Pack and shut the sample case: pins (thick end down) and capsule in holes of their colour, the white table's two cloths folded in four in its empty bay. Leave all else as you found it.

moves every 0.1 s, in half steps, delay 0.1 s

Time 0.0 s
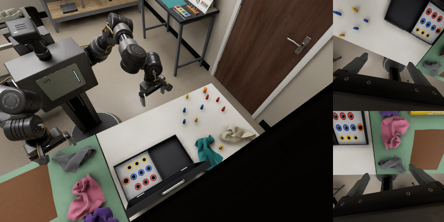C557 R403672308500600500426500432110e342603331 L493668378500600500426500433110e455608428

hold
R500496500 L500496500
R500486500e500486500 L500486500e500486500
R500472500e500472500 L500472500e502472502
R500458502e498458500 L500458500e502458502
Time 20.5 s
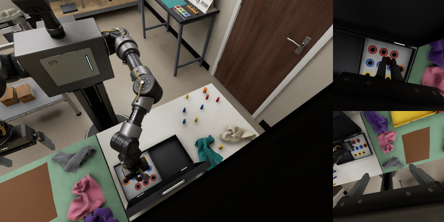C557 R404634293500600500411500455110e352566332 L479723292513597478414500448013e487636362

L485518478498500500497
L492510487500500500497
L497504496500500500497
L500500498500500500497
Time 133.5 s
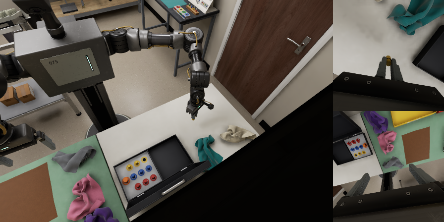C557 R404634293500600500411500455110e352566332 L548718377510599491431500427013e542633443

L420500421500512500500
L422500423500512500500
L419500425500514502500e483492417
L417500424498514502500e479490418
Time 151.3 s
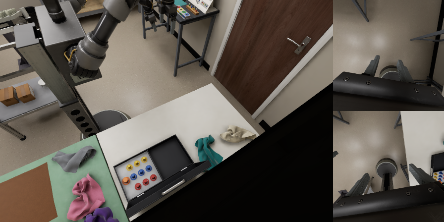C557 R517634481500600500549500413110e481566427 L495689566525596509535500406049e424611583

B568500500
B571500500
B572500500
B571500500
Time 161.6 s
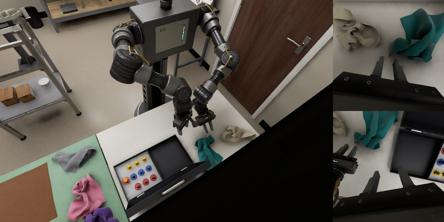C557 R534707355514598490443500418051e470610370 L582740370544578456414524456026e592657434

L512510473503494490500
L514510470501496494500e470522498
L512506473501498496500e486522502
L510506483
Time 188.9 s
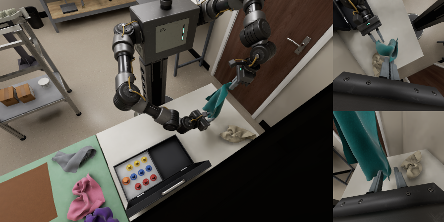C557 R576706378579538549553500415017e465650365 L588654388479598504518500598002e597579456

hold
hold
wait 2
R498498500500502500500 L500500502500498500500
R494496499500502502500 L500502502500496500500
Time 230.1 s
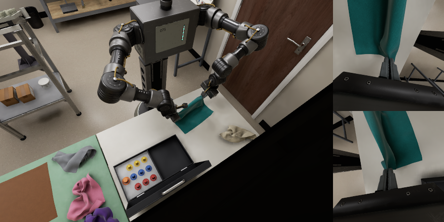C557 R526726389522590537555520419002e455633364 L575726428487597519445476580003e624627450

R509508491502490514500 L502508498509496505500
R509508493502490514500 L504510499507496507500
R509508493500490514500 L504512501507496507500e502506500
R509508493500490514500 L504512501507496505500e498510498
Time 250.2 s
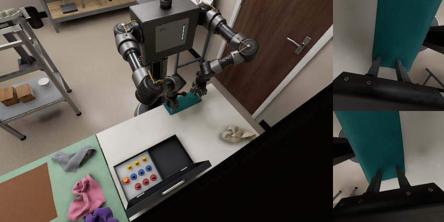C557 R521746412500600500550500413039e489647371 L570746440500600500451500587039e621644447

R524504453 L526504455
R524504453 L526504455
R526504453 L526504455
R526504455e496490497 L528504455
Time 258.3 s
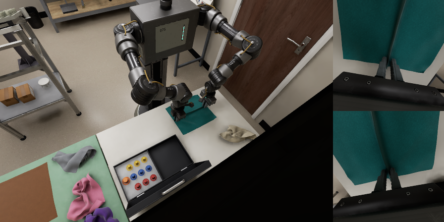C557 R530746395500600500550500413013e485644370 L581746424500600500450500587013e624642449

R500504498502500500494 L502504498500500500494
hold
hold
L500504500
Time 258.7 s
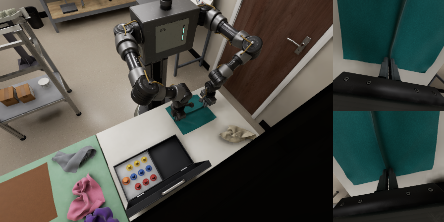C557 R530747395500600500550500413004e485644370 L581746424500600499450501587004e624642449

R498504500500500500495 L500506500500500500495
hold
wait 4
R500498500 L500500500
R500492500 L500492500
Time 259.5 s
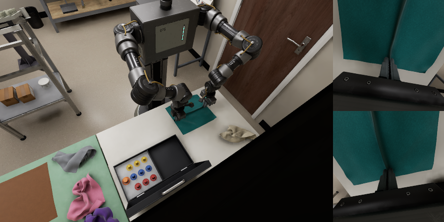C557 R530746395500600500550500413002e485644370 L581746424500600499450501587003e624642449

R500480500 L500480500
R500468500 L500468500
R500456500e498460498 L500456500
R500450500 L500448500
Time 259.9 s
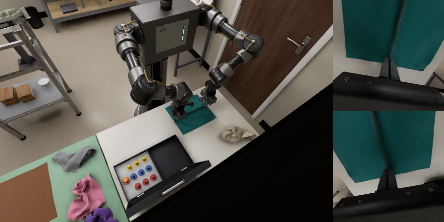C557 R530741395500600500550500413002e484640369 L581741424500600499450501587003e625637449

R500440500 L500440498e501448504
R498434500500502500500 L501434496502502500500e503442506
R496430497500504500500 L504430488502506500500e497442506
R497428496500508500500 L505428480500508500500
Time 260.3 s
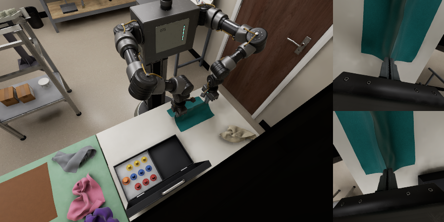C557 R530728394500600500548500412002e482629369 L581728423500600500452500588003e625626451

R495434493500512502500 L504434470500512500500
R495438489500516500500 L505440460500516500500
R492450485500520500500 L506450452500520500500
R491460479498524500500 L505460446498520500500
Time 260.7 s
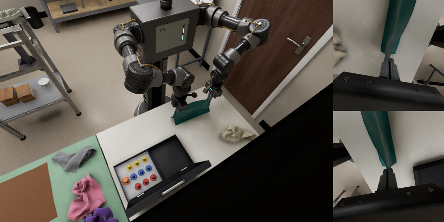C557 R528715392500600500539500408002e478621369 L582716416500600500461500592003e623618451

R489472474496526499500 L503470444498520498500
R492482473496526499500 L503482448496518497500
R492490473496524499500 L503488450496516499500
R492494473494524499500 L501494450496516499500e474492484
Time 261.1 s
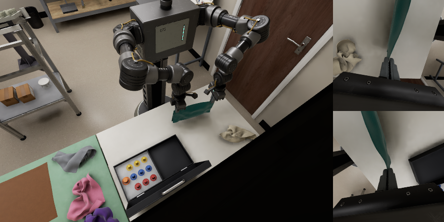C557 R527711388500600498524498403002e474618368 L583711406501600499472501596003e618615448

R494496473494522499500 L499496443496518499500
R493498475494520499500 L498498439494518499500
R493500477496518499500 L497500435494520499500
R493500479496516499500e492494499 L497500433494520499500
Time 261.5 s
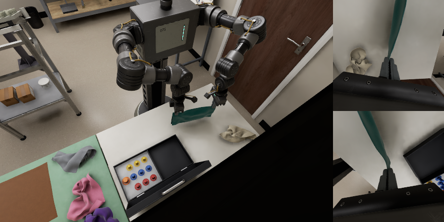C557 R525711382500600494508494401002e472618368 L583711393500600495485505599003e612615444

R494500481496516499500e496488501 L499500431494520499500
R494500481496514499500e499484504 L499500433494520499500
R496500483496514499500e501484504 L498500437494520499500
R496500483498512500500e501484504 L498500443494518499500
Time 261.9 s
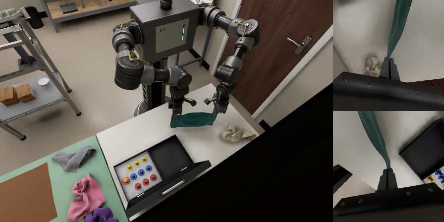C557 R524711378500600492499492400002e472615369 L582711381500600493498507600003e603617439

R496498487498510500500 L498500451496514499500
R495498489498508500500 L499500462496512499500
R497500494498506500500 L497500473498508500500
R499500496498506500500 L498500484498506500500
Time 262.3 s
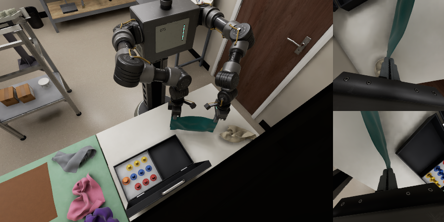C557 R523711376499600490492490401002e472614369 L582711371499600490508510599003e597619436

R500500498 L499498492
hold
hold
hold
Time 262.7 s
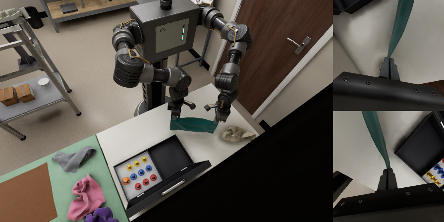C557 R523711375499599490491490401002e472614369 L582711370499599490509510599003e596619435

L500500500
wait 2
R500502502498500502500 L500504502498500500500
R501506506496500501500 L499506506496500499500
R501512508494500501500 L501512510492500501500
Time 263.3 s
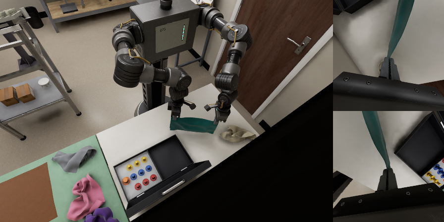C557 R523711376499599488491488401002e473614369 L582711370499599488509512599003e597620436

R500516512492500501500 L502516512490500501500
R502520516488500500500 L504522515488500502500
R502524518484500502500 L502524518486500502500
R501526524484500502500 L503526525484500502500
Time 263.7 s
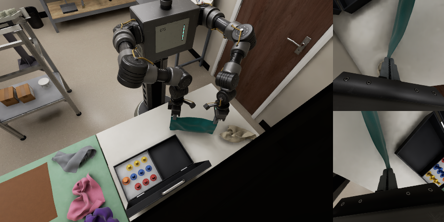C557 R524715378498598482491482402002e478616370 L582715373499598482509518598003e605621439

R504526529486500502500 L502526529486502502500
R504524533486500500500 L504524533486500502500
R503524535486500500500e565502527 L503522535488500502500
R503524537488500500500e570494534 L501522534488500500500
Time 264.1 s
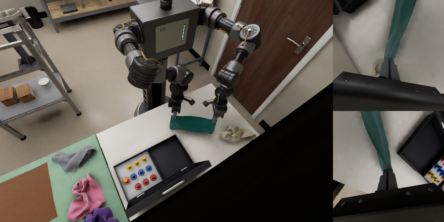C557 R524720384498596472491472404002e489619373 L583720378497596472508529595003e615623444

R503522535492500501500e561498530 L503522535492500501500
R501524534494500501500 L503524535494500501500e524508515
R502526531496500501500 L504526533496500501500
R502528531496500501500 L502528531496500499500
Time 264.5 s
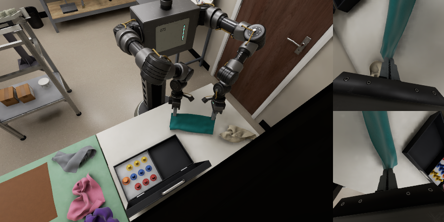C557 R525725391497594466492466406002e500621379 L583725386497594466508534594003e621625447

R502528531 L502530531
R504528533 L502530531498500500500
R504528533498500500500 L504530533
R502530533 L504530533498500500500
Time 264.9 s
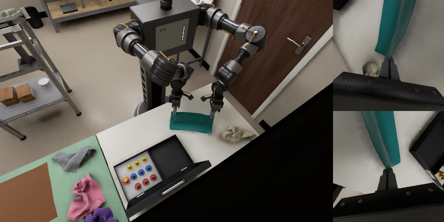C557 R525731398497594465492465407002e507626382 L584731392497593465508535593003e624629450

R502530533498500500500 L502530533
R502530533498500500500 L502532533498500500500
R504530533 L504530533
R504530533498500502500 L504530533498502502500
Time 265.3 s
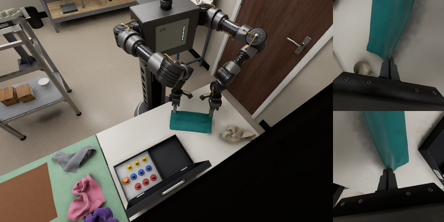C557 R526737403497593464492464407002e514633387 L584737398497593464508536593003e627634452

R504530533 L504528533
R502526529 L502526529498500500500e524538519
R501522524 L501522524
R500516518 L500516518
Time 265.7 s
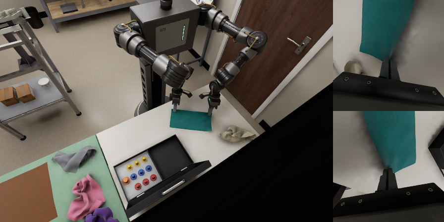C557 R527743410496593463492463408002e519639391 L585743405497593463508538592003e631641455

R500512514 L500510512
L501506506
hold
hold
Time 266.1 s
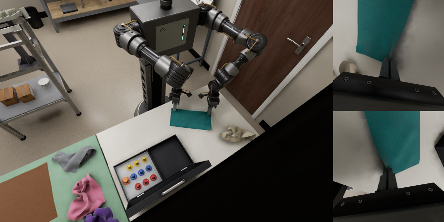C557 R527744412496593463492463408002e520641393 L585744406497593463508538592003e632642456

hold
R500500500500500500516 L500500500500500500516
hold
hold
hold
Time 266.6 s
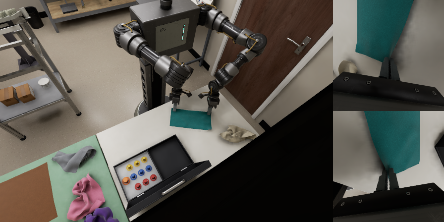C557 R527744412496593463492463407018e520641393 L585744406497593463508537592011e632642456

hold
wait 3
R499492504 L499492504
R501482506500500500504 L499482508500500500504
R501470510 L500470512
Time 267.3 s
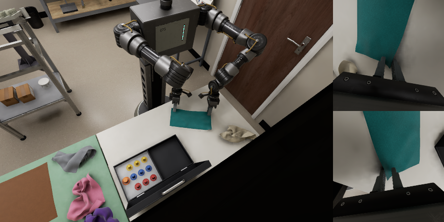C557 R527743412496593463492463408018e521640393 L585743407497593463508538592019e632641456

R501464510500498498504 L500462516502498500509
R501464504504494499500e496456497 L500462516506492501500
R503470494508490499503e485454490 L496466516508486499504
R504476486510488501500 L494472511510484499500
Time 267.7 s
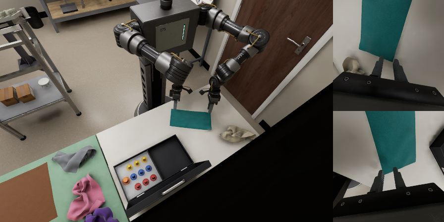C557 R527736413498594465495465407029e520632393 L585735410498594465504535594032e632634456

R502482484510486501504 L493480509512484500503
R505482478510486499500 L495480507512484500500
R505484476510484499504 L495486509512486500500
R505484474512482500500 L497488506508488501500
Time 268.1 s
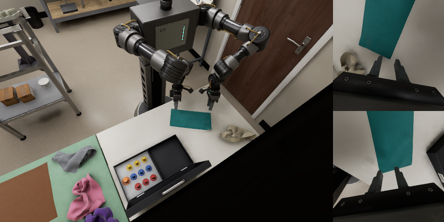C557 R528733410501596471503471404037e511627385 L584732412502596472495528596035e629630453

R503484474514482500503 L496494503506492501505
R504484472514482502500 L495492505508488501500
R505486474512482502503 L491488507512482502504
R505488474510482501500 L489484507512476504500
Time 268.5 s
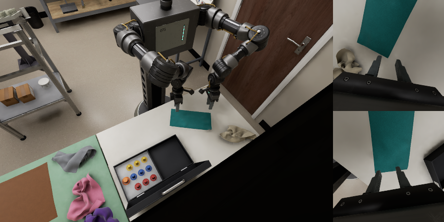C557 R529730404503598480516480403043e500624378 L583730413503597477486523596044e626628451

R507490475508480501500 L487486506512474504503e480482485
R509490475508480501500 L485488508511472506500
R509492477508480501505 L481490506511472506503
R509494475508480499500 L479492505509470505500
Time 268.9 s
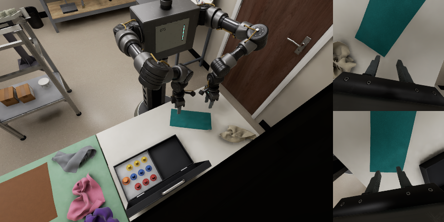C557 R531727399505599487531486406048e492623374 L580727414503599487466513593050e623626449

R511494475508480499500 L479494503507470505500
R512496473506478501500 L482496502505472507500
R516496472506476501504 L484498502505478507500
R518498470506474501500 L492498501504488503500
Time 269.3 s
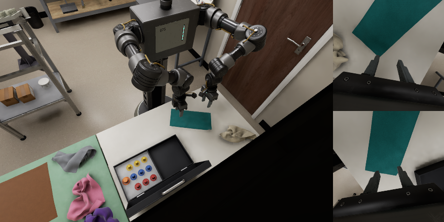C557 R533727394506600493545491411052e487623371 L576726415501600492448507585050e621627447

R521498466508470499500 L496500499500494500503
R519498466508470501500e488494496 L496498499500496500500
R517498466506472501503e496494499 L492500501500492502500
R516498472506474501500e502494502 L486498500501484504500
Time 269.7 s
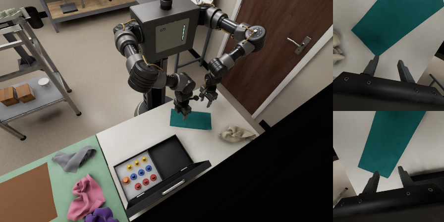C557 R536726388506600499560495420055e485622371 L575726415501600493445507583053e620627447

R517498478506476501500e500498500 L482500502503474506503
R515500482504476501500e508500503 L478500499503468506500
R516502486504476501500 L476502499501466506500
R518506488504474501500 L474504499499468506500
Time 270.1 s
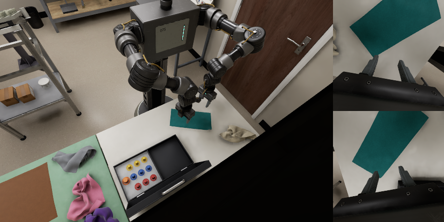C557 R540726383505600504574499433055e486622371 L571726415498600494428503570056e619629446

R519506490504474499503 L474504499499468506500
R519506492502472498500 L474506499499468506500
R521506495502470498500 L474506499497466504503e487510490
R522508499502470498500 L474508499497468504500e485506490
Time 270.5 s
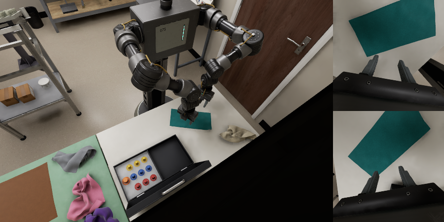C557 R544728381505600508586500449058e489623372 L566728414496600492415501552056e617631444

R524508501504468499500 L474510497497468504500e485514490
R522510501504468499500 L476512497498468502500e482518487
R524510503502468498500 L476510497496466501500e482516487
R524512503502470498500 L476510497496468501500
